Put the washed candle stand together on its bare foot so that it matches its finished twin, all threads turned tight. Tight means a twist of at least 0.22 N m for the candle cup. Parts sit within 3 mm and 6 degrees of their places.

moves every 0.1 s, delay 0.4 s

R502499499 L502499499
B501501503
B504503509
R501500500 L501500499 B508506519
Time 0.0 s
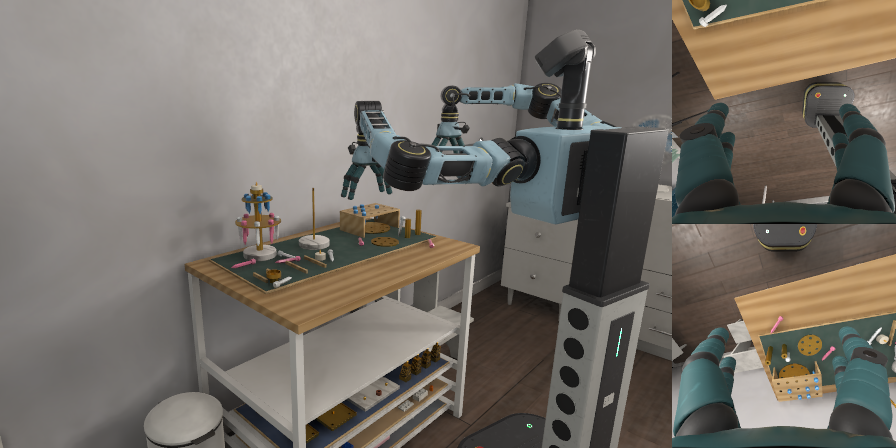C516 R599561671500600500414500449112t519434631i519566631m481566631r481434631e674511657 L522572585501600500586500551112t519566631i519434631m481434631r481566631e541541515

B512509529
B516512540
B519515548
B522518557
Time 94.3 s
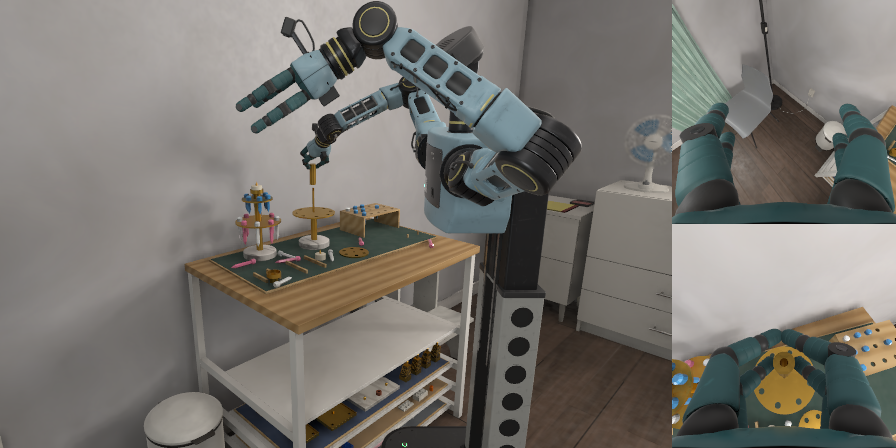C516 R477567693467564569590500543004t519488628i519508627m481517631r481483630e566503664 L470509444416555500500500600112t519566631i519434631m481434631r481566631e576524427

Ri500479488
Rt500507497i500490494m500474487r500525488
R501500500t500501500i500499499m500483493r500516493
R501504499t500493502i500509503m500493497r500506498
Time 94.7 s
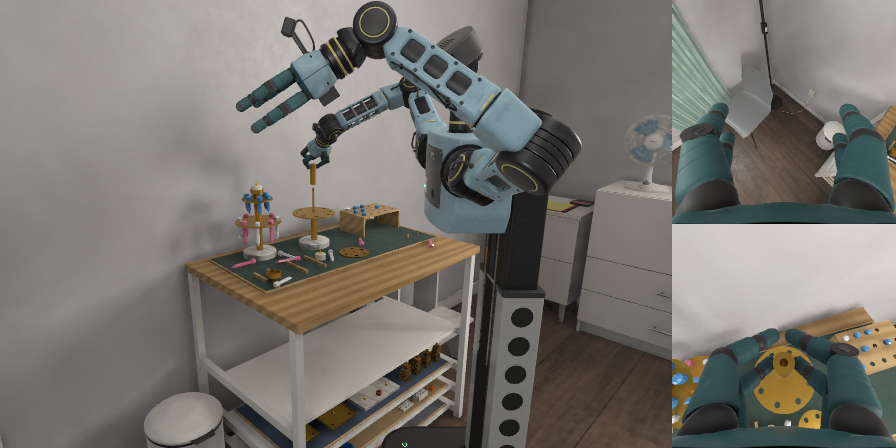C516 R477567693467564569590500543000t519492627i519504625m481516630r481484630e566503664 L470509444416555500500500600112t519566631i519434631m481434631r481566631e576524427

R501509497t500491503i500512504m500497499r500502499
R501512497i500511504
R501512498t500501500i500499500m500488496r500511496
R501509499t500512495i500484493m500478490r500523490
Rt500520490i500472484m500467481r500533482
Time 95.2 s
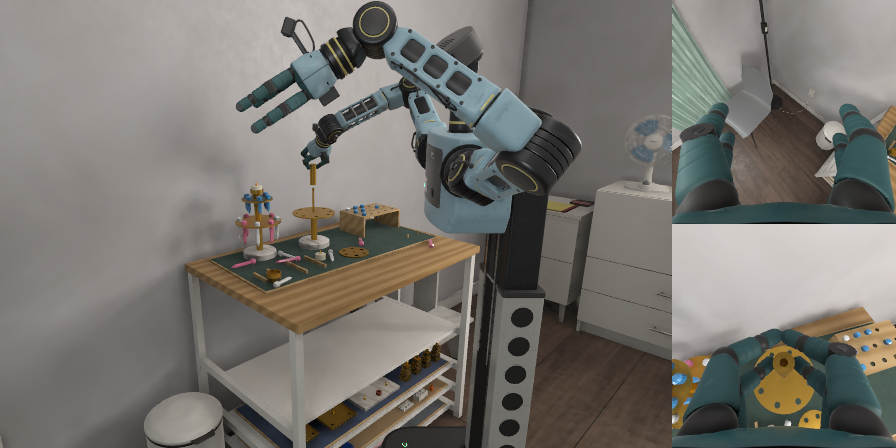C516 R477568693467564569590500543005t519487629i519509627m481517631r481483630e566503664 L470509444416555500500500600112t519566631i519434631m481434631r481566631e576524427

Rt500515492i500478487m500468482
Rt500507497i500489494m500473486r500527487
Rt500501500i500498499m500482492r500518493
Rt500494503i500507503m500491497r500508497
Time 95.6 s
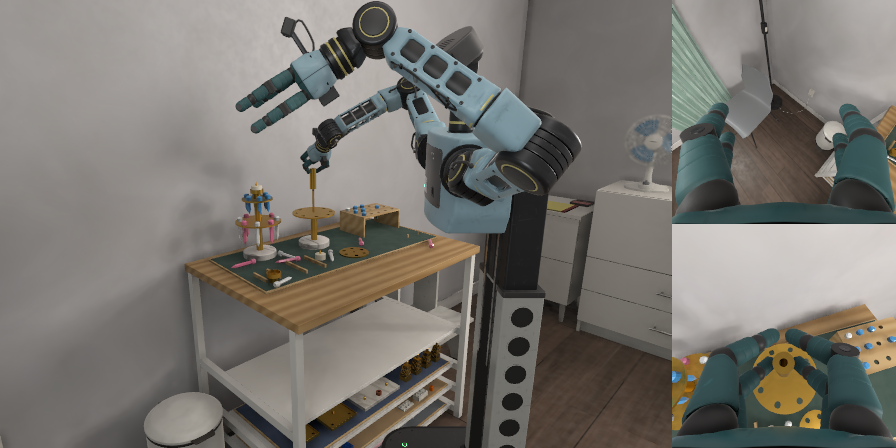C516 R477571692467564569590500543000t519492626i519504625m481516630r481484630e564504665 L470509444416555500500500600112t519566631i519434631m481434631r481566631e576524427

R501501500t500490503i500513504m500497499r500502499
R501506501499500500500r500503499
R501514501498500499500t500501500i500500499m500489496r500512496
R500526502t500511495i500485493m500478490r500522490
R500538502498500499500t500519491i500473485m500468482r500533482
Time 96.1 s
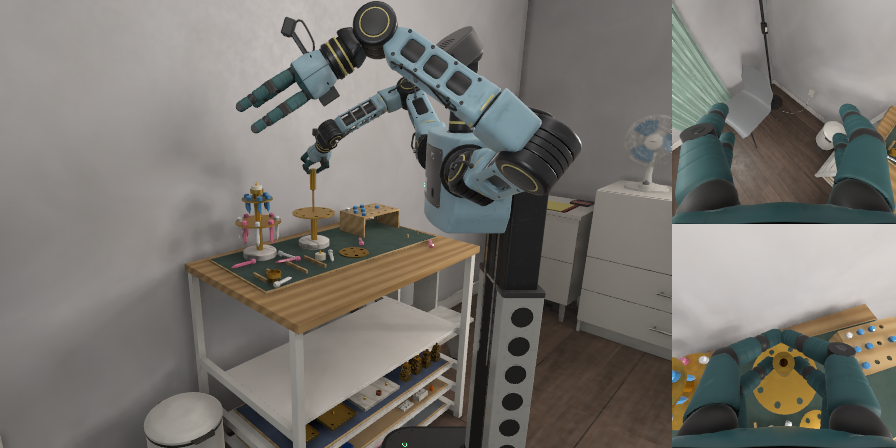C516 R477571692467564569590500543000t519490628i519506626m481516631r481483630e564504665 L470509444416555500500500600112t519566631i519434631m481434631r481566631e576524427

R500548502t500516492i500477487m500468481
R500550502t500508497i500488494m500472485r500528486
R501542501t500501500i500497499m500480491r500519492
R502531500t500495502i500507503m500490496r500510496
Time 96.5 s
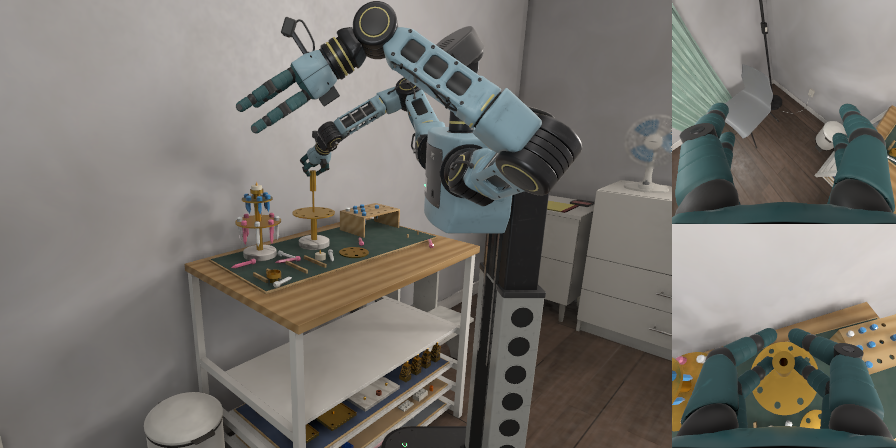C516 R477576693468566568590500543000t519491627i519506625m481516630r481483630e562506666 L471509444416555500500500600112t519566631i519434631m481434631r481566631e576524427

R502518500t500490503i500513505m500497499r500502499
Rt500492503
Rt500501500i500499500m500487496r500513496
Rt500513495i500483492m500476489r500525489
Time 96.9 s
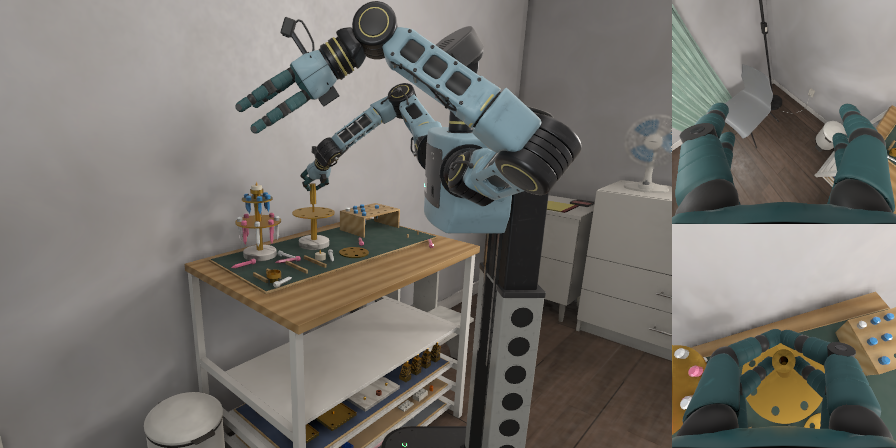C516 R477590693468566568590500543000t519491627i519503625m481516630r481484630e557513669 L470509444416555500500500600112t519566631i519434631m481434631r481566631e576524427

Rt500520490i500472483m500467481r500534481
Rt500515493i500478487r500532482
Rt500507497i500490494m500473486r500527487
Rt500503499i500495497m500478489r500522490
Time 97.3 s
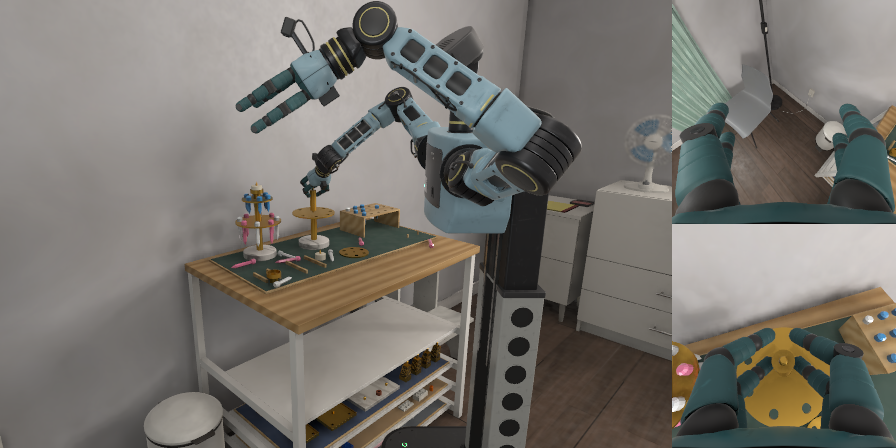C516 R477594693468566568590500543010t519486629i519511628m481516630r481483630e556514669 L470509444416555500500500600112t519566631i519434631m481434631r481566631e576524427

Rt500497501i500503501m500485494r500515494
Rt500486504i500517505m500500499r500500499
Rt500479504i500526506m500511500r500490500
Rt500481504m500513501r500488501
Rt500489501m500512501r500488501
Rt500497500m500506501r500494501
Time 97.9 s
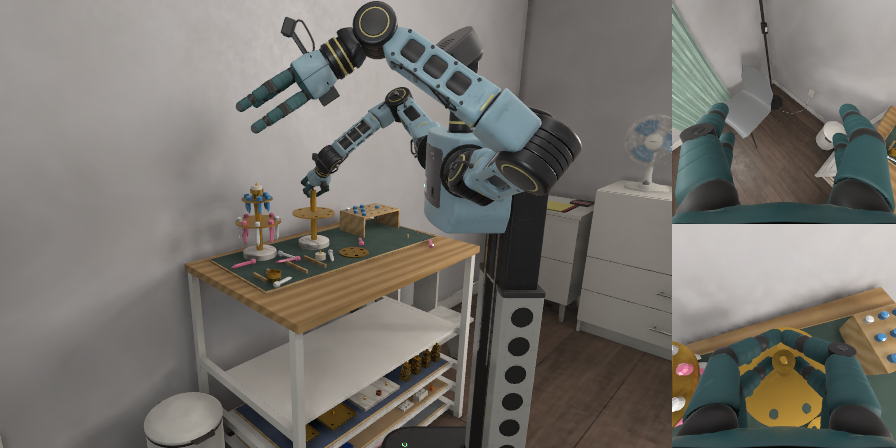C516 R477594693468566568590500543002t519488628i519507626m481516630r481483630e556514669 L470509444416555500500500600112t519566631i519434631m481434631r481566631e576524427

Ri500502501m500502500r500498500
hold
Rm500499500r500501500
Rt500501500i500499500
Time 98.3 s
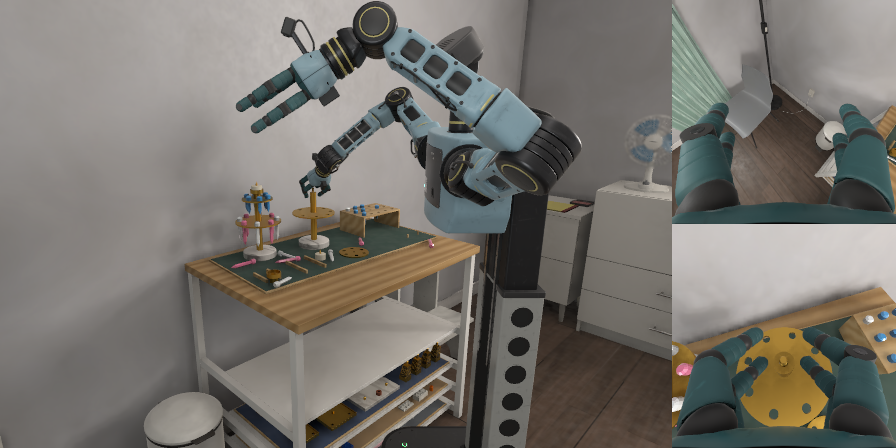C516 R477594693468566568590500543042t519471631i519529631m481528631r481472631e556514669 L470509444416555500500500600112t519566631i519434631m481434631r481566631e576524427

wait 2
Ri500499500
hold
R501499500
R502494498
R503489494499500500500t500505500i500495500m500495500r500505500
R508489486493502501500e510491498
R512494477485505502500t500505500i500495500m500495500r500505500
R517505468473509504500t500505500i500495500m500495500r500505500
R519516460463512506500t500505500i500495500m500495500r500505500
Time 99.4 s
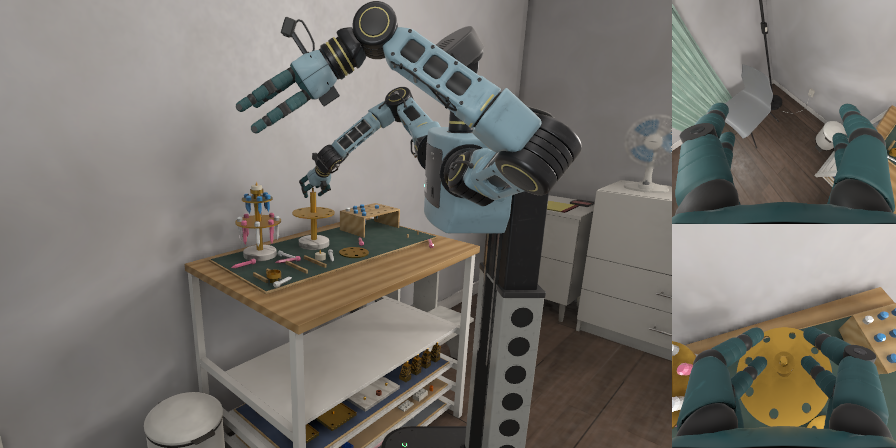C516 R477593693468566567590500543039t519472631i519528631m481527631r481473631e557513669 L470509444416555500500500600112t519566631i519434631m481434631r481566631e576524427

R519523456456514508500t500503500i500494499m500494499r500505499
R516526453453516510500t500510497i500484495m500484495r500515495
R512525453452517511500t500503499i500495498m500494498r500505498
R508522453452519512500t500499501i500502501m500503501r500498501
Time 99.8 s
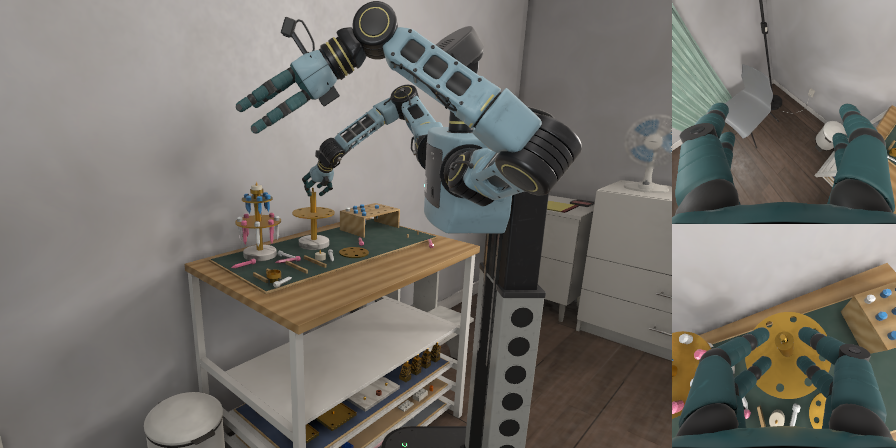C516 R481593684470579554593512535026t519479631i519521631m481521631r481479631e563513670 L470509444416555500500500600112t519566631i519434631m481434631r481566631e576524427

R503519454453520512500t500496502
R499516455454522512500
R495513456455523512500
R492511458455525513500
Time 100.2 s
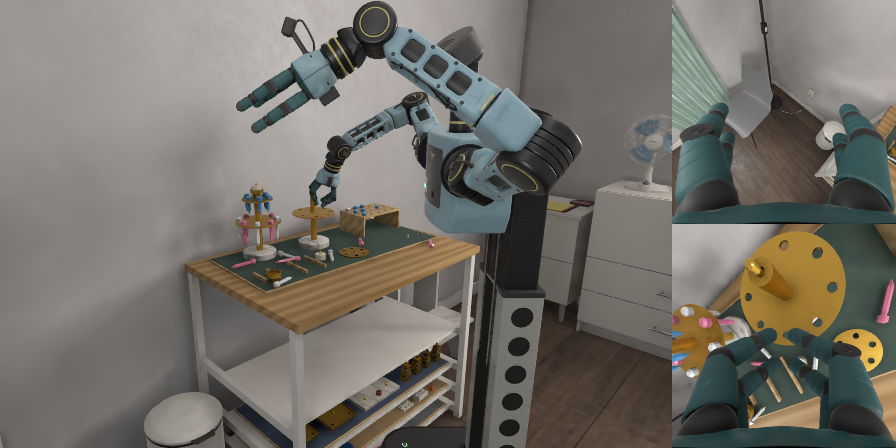C516 R485601669466593516594533507013t519484630i519513629m481513629r481486629e573519674 L470509444416555500500500600112t519566631i519434631m481434631r481566631e576524427

R489509460456527513500
R487508462457529512500
R484508465459530511500
R483509468460532510500
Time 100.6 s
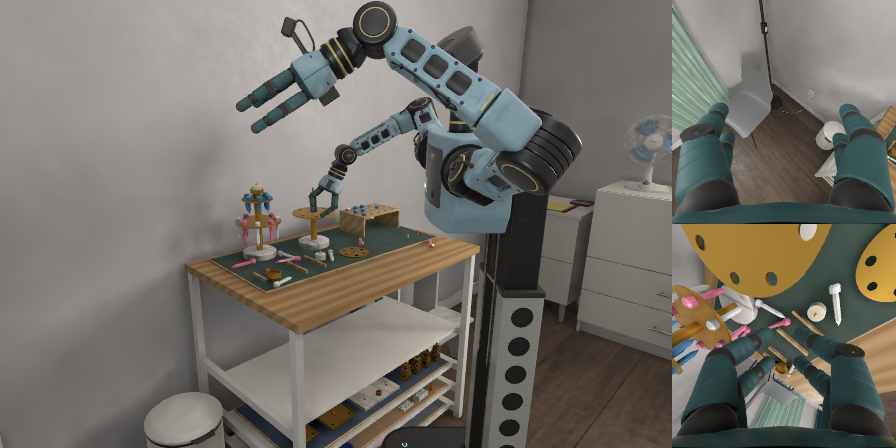C516 R484606653451585478584539462021t519481631i519518631m481519631r481481631e577523675 L470509444416555500500500600112t519566631i519434631m481434631r481566631e576524427

R481510471461534509500
R480512475462535508500
R479514479464537506500
R478516483466539504500
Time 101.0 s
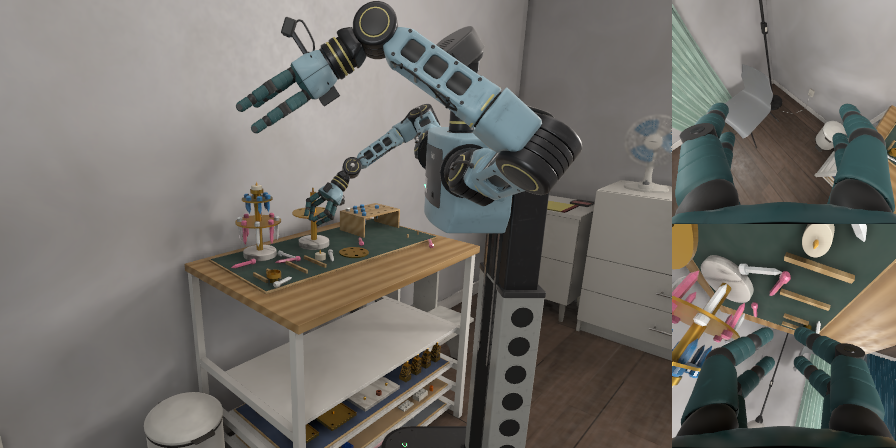C516 R479608643435567464565525428021t519481631i519518631m481519631r481481631e577530677 L470509444416555500500500600112t519566631i519434631m481434631r481566631e576524427

R479520489469542501500
R479523495472544498500
R481528503477546494500
R483531510482547490500
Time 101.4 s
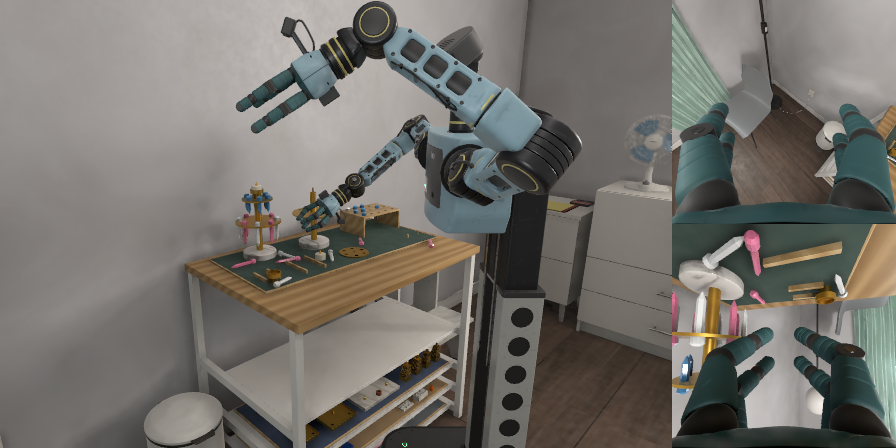C516 R470612635416546472527491404021t519481631i519519631m481519631r481481631e573540679 L470509444416555500500500600112t519566631i519434631m481434631r481566631e576523427

R486535518490548486500
R488536524496549483500e464554478
R489533531502547481500
R490529535506544481500
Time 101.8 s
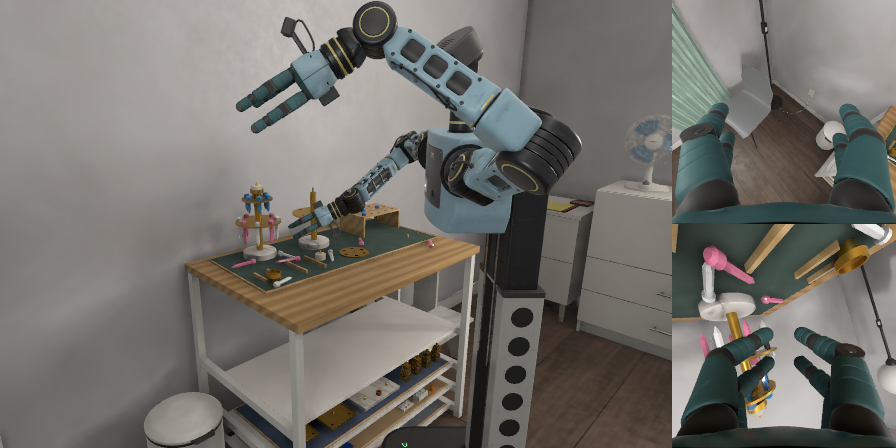C516 R464618636411546498486469406021t519481631i519519631m481519631r481481631e566555677 L470509444416555500500500600112t519566631i519434631m481434631r481566631e576524427

R492522532507535483500
R495515526506526486500
R498508517504516491500
hold
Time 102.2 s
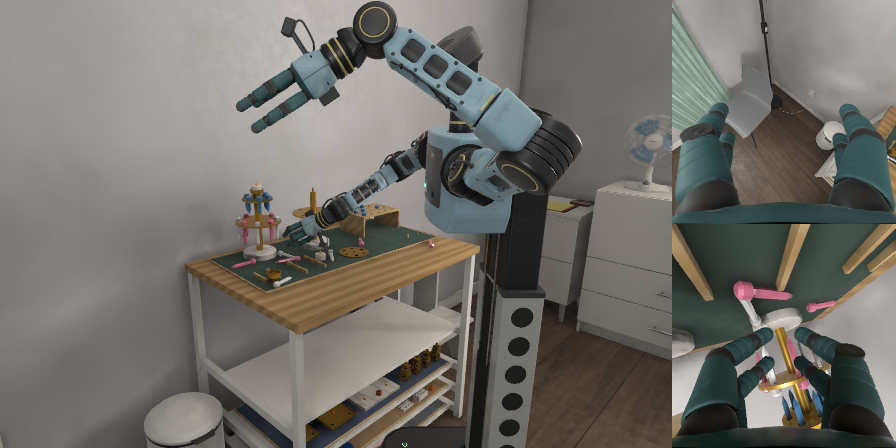C516 R460629646430560538438474426021t519481631i519519631m481519631r481481631e555571671 L470509444416555500500500600112t519566631i519434631m481434631r481566631e576524427

hold
hold
hold
hold
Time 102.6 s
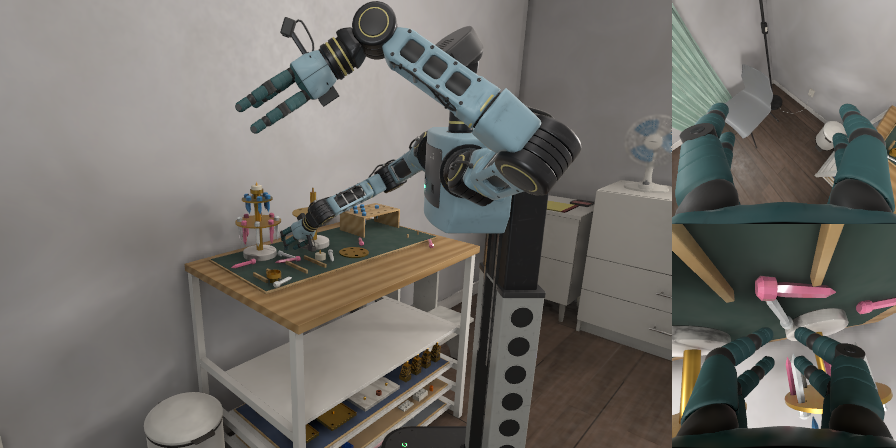C516 R459633653448565555420486441021t519481631i519519631m481519631r481481631e548577665 L470509444416555500500500600112t519566631i519434631m481434631r481566631e576524427

hold
hold
R500500501
hold
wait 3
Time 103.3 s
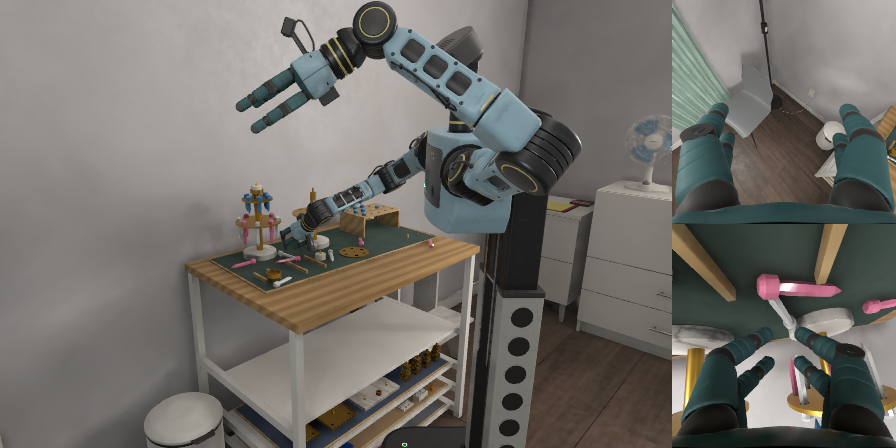C516 R459633653449565556420486442021t519481631i519519631m481519631r481481631e548577665 L470509444416555500500500600112t519566631i519434631m481434631r481566631e576524427

R498507503500504500500
R495513505500508501500
R493519507500508501500
R493519507
R496514505
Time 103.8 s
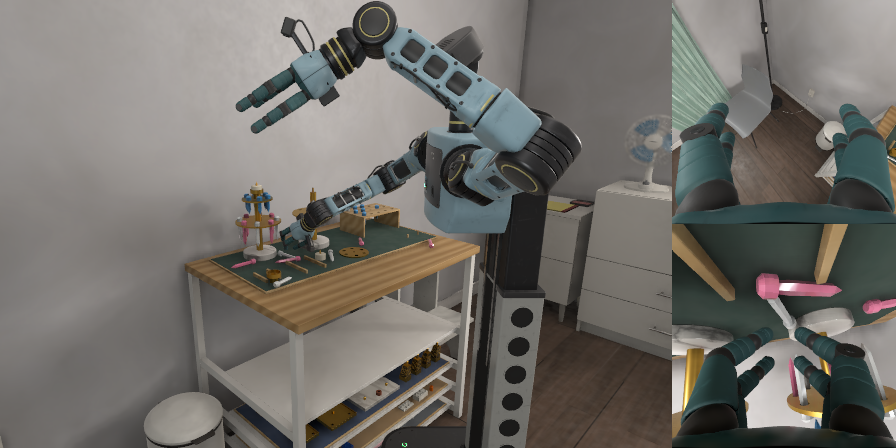C516 R458633654449565556419486442021t519481631i519519631m481519631r481481631e548577664 L470509444416555500500500600112t519566631i519434631m481434631r481566631e576524427

R499507503500501500500
hold
R501500501t500506500i500495500m500495500r500505500
hold
